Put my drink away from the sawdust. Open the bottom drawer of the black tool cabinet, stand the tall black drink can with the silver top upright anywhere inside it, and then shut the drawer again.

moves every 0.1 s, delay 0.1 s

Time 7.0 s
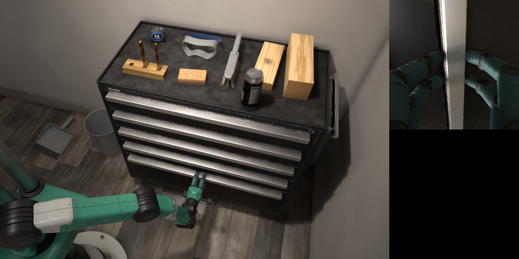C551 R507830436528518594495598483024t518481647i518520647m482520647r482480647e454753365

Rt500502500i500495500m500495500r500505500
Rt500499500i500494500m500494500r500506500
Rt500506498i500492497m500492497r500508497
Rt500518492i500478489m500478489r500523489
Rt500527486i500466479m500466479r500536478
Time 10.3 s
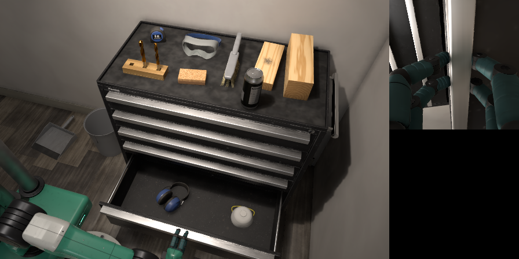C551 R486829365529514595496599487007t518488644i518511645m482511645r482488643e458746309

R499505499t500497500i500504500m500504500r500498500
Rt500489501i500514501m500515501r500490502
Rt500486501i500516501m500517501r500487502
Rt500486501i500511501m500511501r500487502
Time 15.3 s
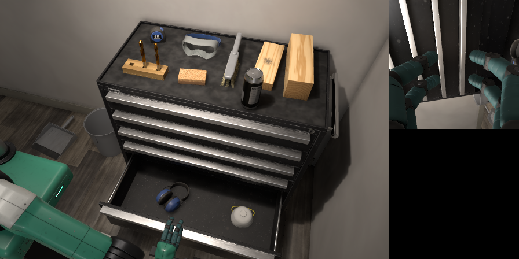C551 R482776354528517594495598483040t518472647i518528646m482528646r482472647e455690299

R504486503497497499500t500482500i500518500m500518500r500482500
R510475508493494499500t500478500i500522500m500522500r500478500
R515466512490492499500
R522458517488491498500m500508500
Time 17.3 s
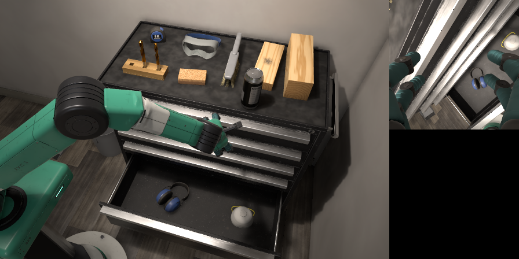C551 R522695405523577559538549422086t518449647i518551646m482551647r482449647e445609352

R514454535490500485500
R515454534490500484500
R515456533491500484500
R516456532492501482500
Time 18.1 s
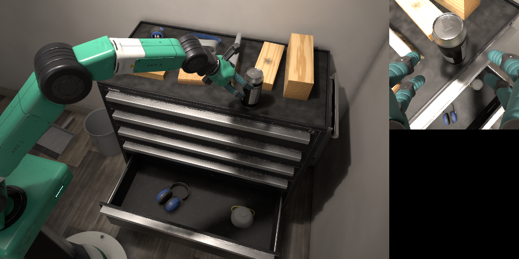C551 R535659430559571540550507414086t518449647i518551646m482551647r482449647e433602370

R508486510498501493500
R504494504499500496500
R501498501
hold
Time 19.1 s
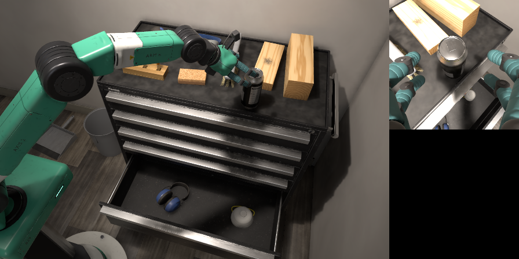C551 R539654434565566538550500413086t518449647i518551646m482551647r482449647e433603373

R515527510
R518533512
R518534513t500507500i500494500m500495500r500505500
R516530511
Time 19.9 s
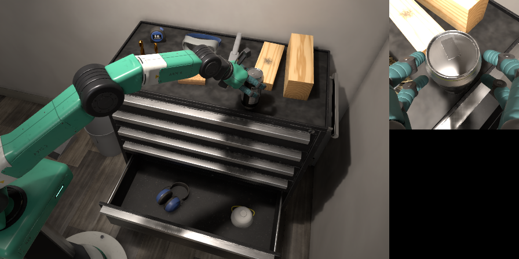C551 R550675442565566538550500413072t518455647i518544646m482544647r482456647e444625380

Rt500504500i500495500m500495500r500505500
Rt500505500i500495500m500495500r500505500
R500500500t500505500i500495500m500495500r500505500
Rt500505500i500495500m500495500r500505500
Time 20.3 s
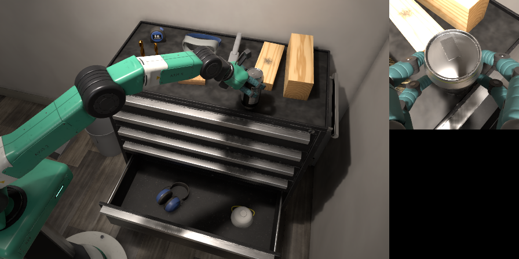C551 R550675442565566538550500413064t518459647i518539646m482539647r482461647e444625380

Rt500505500i500501500m500495500r500505500
Rt500503500i500496500
Rt500509499i500485498m500486498r500514498
Rt500516496i500474494m500476494r500523494
Rt500518496i500472493m500473493r500526493
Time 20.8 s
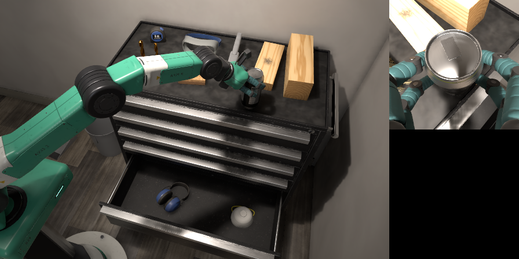C551 R550675442565566538550500413058t518463647i518537647m482535647r482464647e444625380

hold
R500499500
R500495500
R499488497
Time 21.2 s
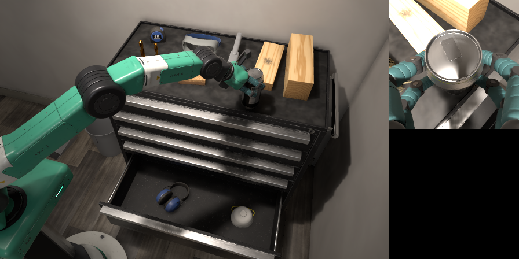C551 R550675442565566538550500413057t519463646i518536646m482535646r482465646e444625380

R498478491
R495471481500501499500
R492468470500502500500
R491474460500503500500
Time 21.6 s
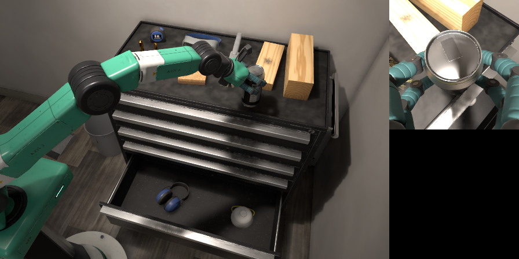C551 R549668437566566537549500413057t519463646i518536646m482535646r482465646e443620378

R490482452500504500500
R488497449500505500500
R488510451500505500500
R488524456500505500500
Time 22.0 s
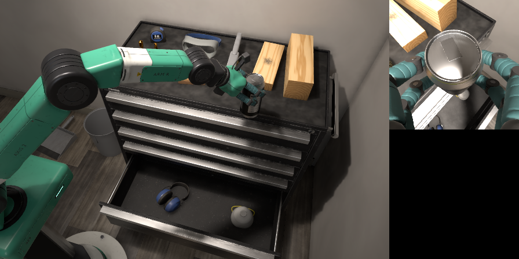C551 R544664415568566533543500410057t519463646i518536646m482535646r482465646e435601365

R490536464500505500500
R491545473500505500500
R492552481500505501500
R492555489500504500500
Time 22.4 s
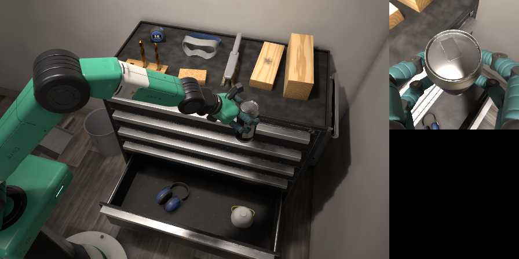C551 R541682403570566528537500407057t519463646i518536646m482535646r482465646e436601362

R492555494500504500500
R492556497500504500500
R492557499500504500500
R492557501500504500500
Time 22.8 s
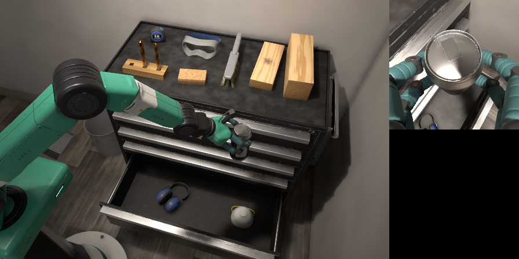C551 R538703401571566524532500405057t519463646i518536646m482535646r482465646e441608364

R491556502500505500500
R490556502500505500500
R489556502500505500500
R489556502500505500500
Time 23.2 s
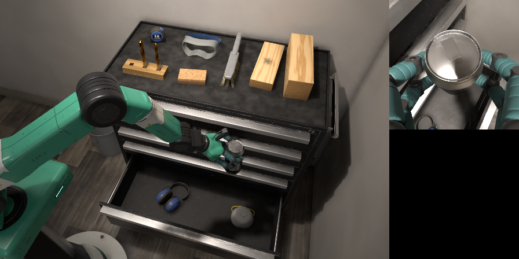C551 R534730402573566519525500403057t519463646i518536646m482535646r482465646e449626372

R489556502500505500500
R488555502500505500500
R487556501500506500500
R487555501500506500500
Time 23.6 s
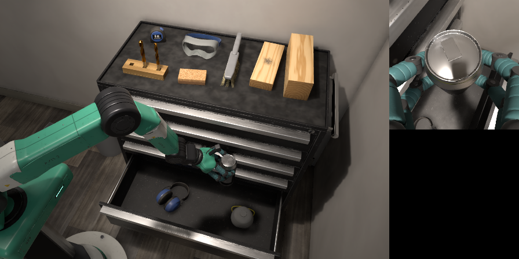C551 R530751402574566514518500402057t519463646i518536646m482535646r482465646e452640377

R486555501500505500500
R487555500500505500500
R487556501500505500500
R488553500500504499500
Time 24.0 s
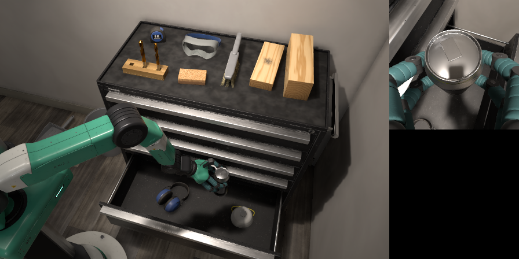C551 R525774402575566508511500401057t519463646i518536646m482535646r482465646e453660382

R490546500500503499500
R493536500500502500500
R496524500
R498513499500501500500
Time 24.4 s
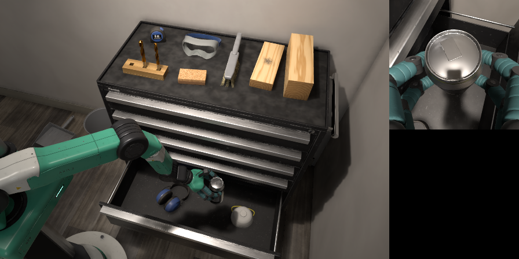C551 R521794402575566505506500400057t519463646i518536646m482535646r482465646e450682385

hold
hold
hold
hold
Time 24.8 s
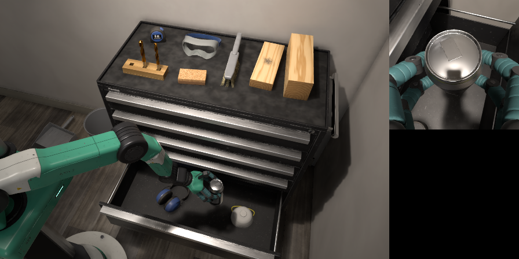C551 R521795402575566504506500400057t519463646i518536646m482535646r482465646e450684385

hold
R500501500
R500506500e500506500
R499511500e500511501
R499516500e500516501
R500519501e500520500
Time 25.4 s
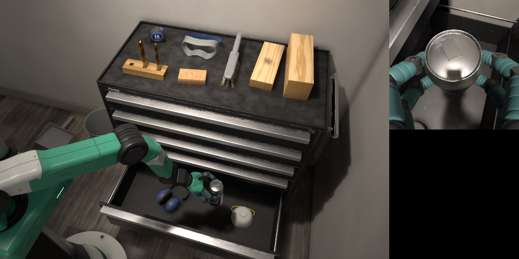C551 R521798402575566504506500400057t519463646i518536646m482535646r482465646e450687385

R500524500e499525500
R499524500e499524500
R499521500e500521500
R500520500e500520500
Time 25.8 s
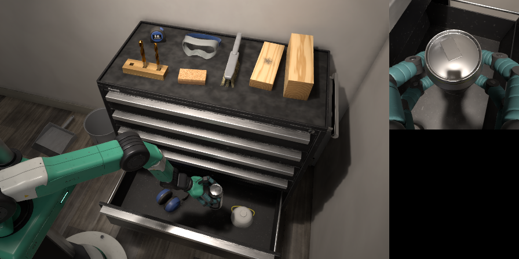C551 R521808402575566504506500400057t519463646i518536646m482535646r482465646e449696384

R500519500e500519500
R500518500e500518500
R500517500e500517501
R499519500e500519500
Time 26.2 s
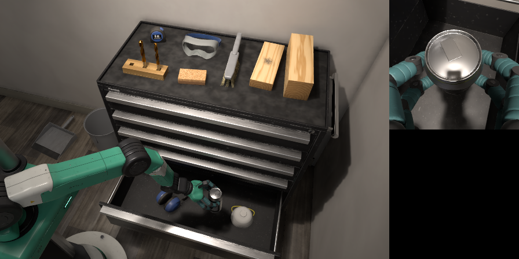C551 R521816402575566504506500400057t519463646i518536646m482535646r482465646e449705384

R499517500e500517500
R500515500e500515500
R500515500e501516500
R500517500e501518500
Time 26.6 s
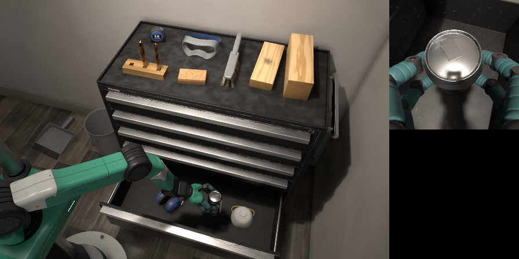C551 R521824402575566504506500400057t519463646i518536646m482535646r482465646e449713384

R499518500e501518500
R500520500e500520500
R500520500e500520500
R500520500e500520500
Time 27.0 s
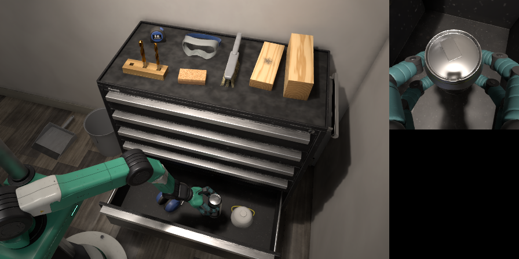C551 R521832402575566504506500400057t519463646i518536646m482535646r482465646e449721384

R499519500e500519500
R499519500e500519500
R500518500e500519500
R500516500e501517500
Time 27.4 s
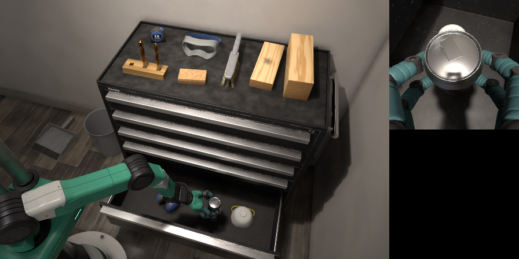C551 R521842402575566504506500400057t519463646i518536646m482535646r482465646e449732384

R500517500e500517501
R500518500e500518501
R499519500e500519500
R499517500e500517500
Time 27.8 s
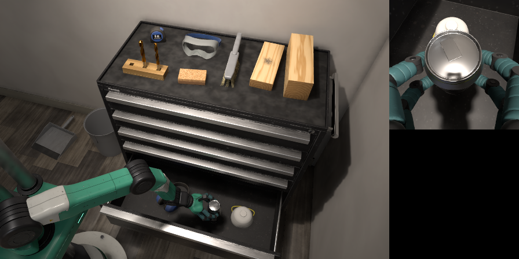C551 R521849402575566504506500400057t519463646i518536646m482535646r482465646e449737384

R500513500e501513501
R500507500e502508501
R500502500
R500499500
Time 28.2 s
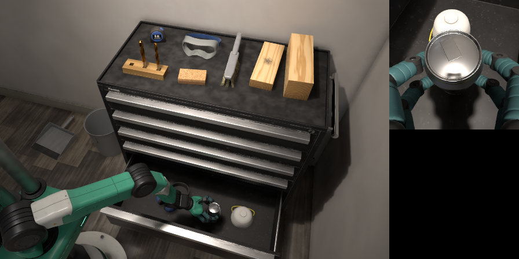C551 R521855402575566504506500400057t519463646i518536646m482535646r482465646e450743385

hold
hold
hold
hold
R500501500
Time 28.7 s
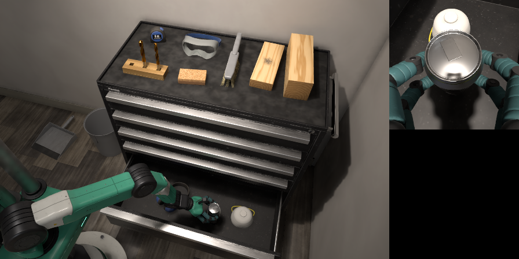C551 R521855402575566504506500400057t519463646i518536646m482535646r482465646e450743385

R500504500
R499505500
R499505500
R500505500
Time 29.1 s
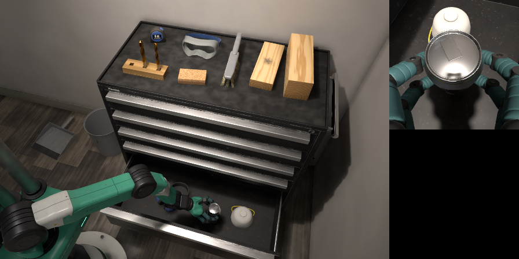C551 R521857402575566504506500400057t519463646i518536646m482535646r482465646e449746384

R500505500
R499505500
R499499500
hold
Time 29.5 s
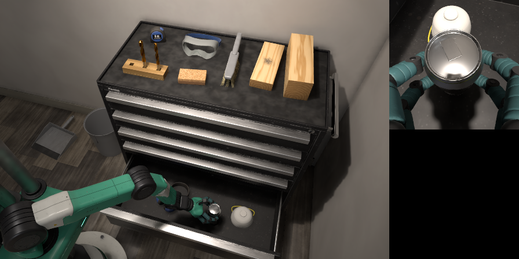C551 R521858402575566504506500400057t519463646i518536646m482535646r482465646e449747384

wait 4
R499501500t500512498i501481496m501482496r501518497
Rt500503499i500494499m500495499r500505499
Rt500499500i500501500m500501500r500499500
Rt500497500i500503500m500503500r500497500
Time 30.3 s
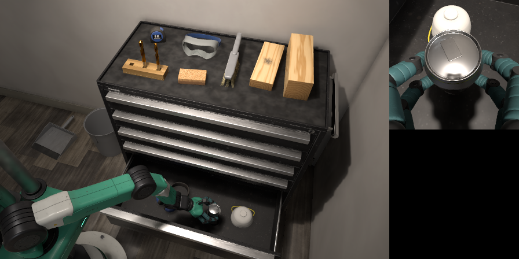C551 R521858402575566504506500400059t519462646i518537646m482536647r482464646e449747384

Rt500495500i500505500m500506500r500495500
Rt500485500i500515500m500516500r500484500
R500496500t500486500i500512500m500513500r500487500
R500490500t500493500r500492500
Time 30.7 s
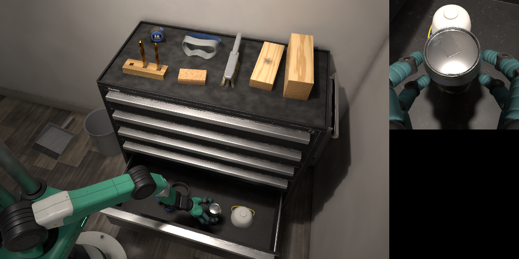C551 R521858402575566504506500400080t519451647i518547647m482546647r482453647e449747384

R501480500t500501500i500502500
R500473499500499500500
R500463498500497500500
R499456496499495500500
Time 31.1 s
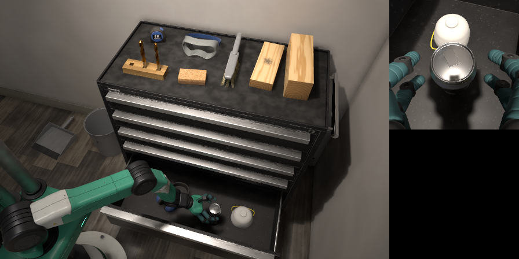C551 R521849402575566505507500400087t519449647i518551647m482551647r482449647e450739385

R497451491499492500500
R493450486498488501500
R490452479498484501500
R487457475498482501500
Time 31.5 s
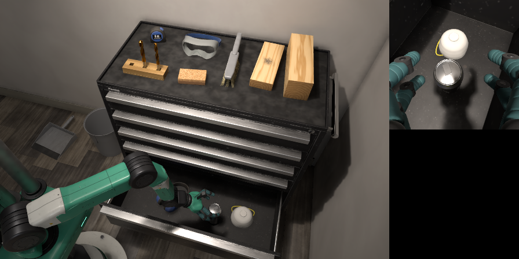C551 R519829398574566514520498402086t519449647i518551647m482551647r482449647e453718381

R484464469498481502500
R481470466498481502500
R479476462499481502500
R477482460500481502500
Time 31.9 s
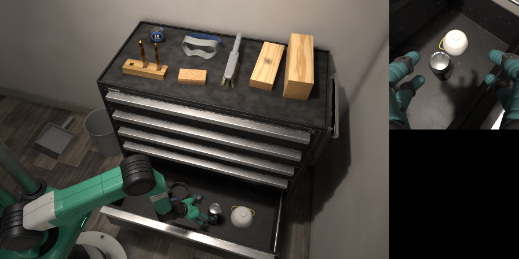C551 R511814385566568531546496411086t519449647i518551647m482551647r482449647e457699365

R475488458501481502500
R473492456501481502500
R472498455502482501500
R471504455502481501500
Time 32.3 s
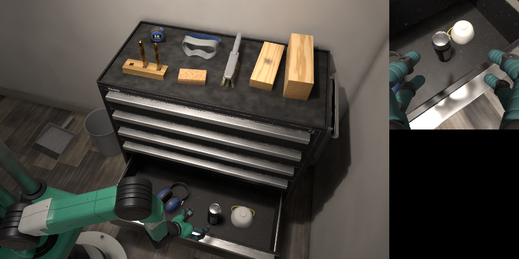C551 R499809366552569550570498429086t519449647i518551647m482551647r482449647e459691335

R469513458501481501500
R470519461501480501500
R472529469501480500500
R476536478501481500500
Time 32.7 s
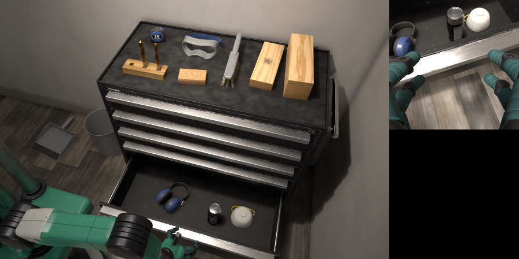C551 R488815352538569562585500447086t519449647i518551647m482551647r482449647e459695317

R481540489501482499500
R488537498501485499500
R494529504501490500500
R498518505500495500500
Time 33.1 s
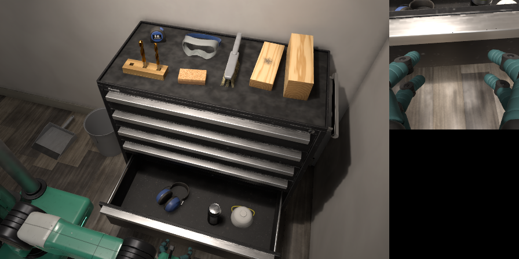C551 R480830348523567570595500469086t519449647i518551647m482551647r482449647e460711306

R500508504500498500500
R500503502500499500500
hold
hold
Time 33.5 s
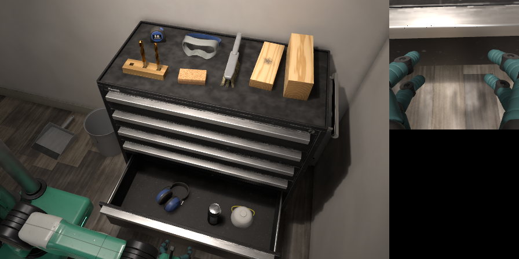C551 R480834349521567571596500472086t519449647i518551647m482551647r482449647e460716307

hold
R501499502
R502499504
R503500508
R504500512
R505500518
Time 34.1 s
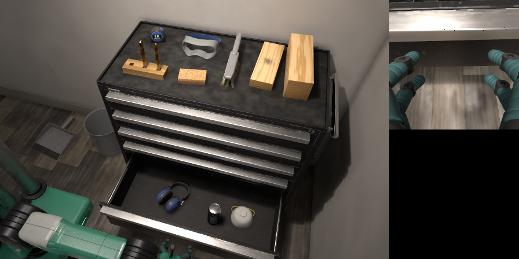C551 R480834351521567571596500472086t519449647i518551647m482551647r482449647e461716308

R507500523
R509500529
R510500536
R512500541
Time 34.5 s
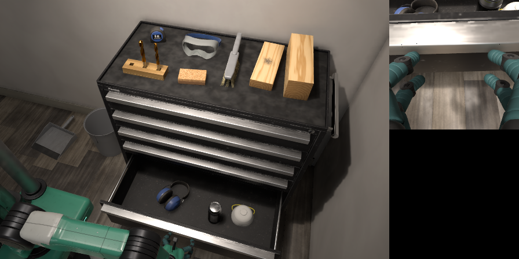C551 R483834361521567571596500471086t518449647i518551646m482551647r482449647e463716320

R513500543
R513500544i500499500
R513500545
R513500544
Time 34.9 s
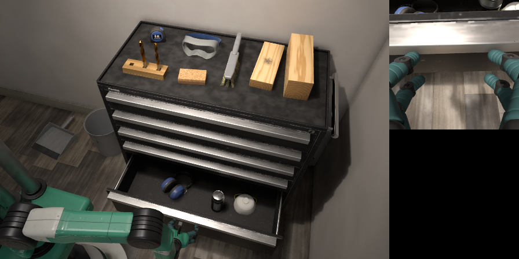C551 R488834376521567571596500471086t518449647i518551646m482551647r482449647e465717332

R513500545
R513500545
R513500545i500499501
R513500544
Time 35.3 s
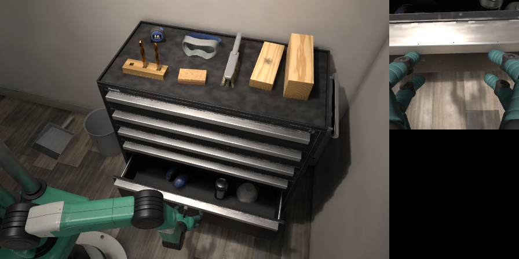C551 R493834393521567571596500471086t518449647i518552646m482551647r482449647e464718347

R513500543t500499500i500498501
R512500540
R511500538
R510500533
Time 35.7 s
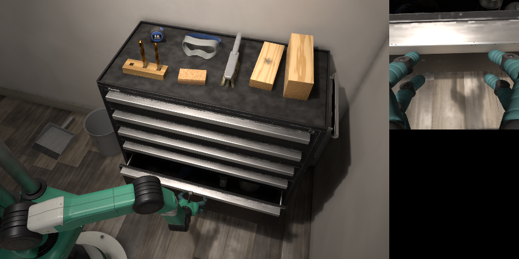C551 R498834410521567571596500471087t519449647i518551647m482551647r482449647e462720360

R508500528
R507500522
R505500519i500498500
R504500515
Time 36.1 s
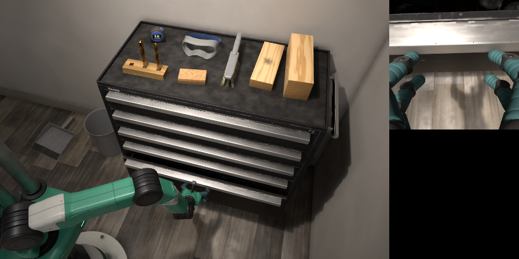C551 R501834421521567571596500471087t518449647i518551647m482551647r482449647e460722367

R503500512
R503500509
R502500507
R501501504i500499500
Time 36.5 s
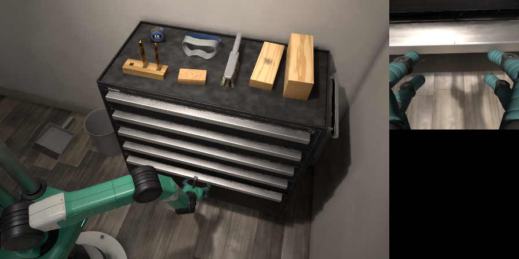C551 R503834427521567571596500471086t518449647i518550647m482551647r482449647e459723370

R501500503i500501500
hold
hold
Rt500501500
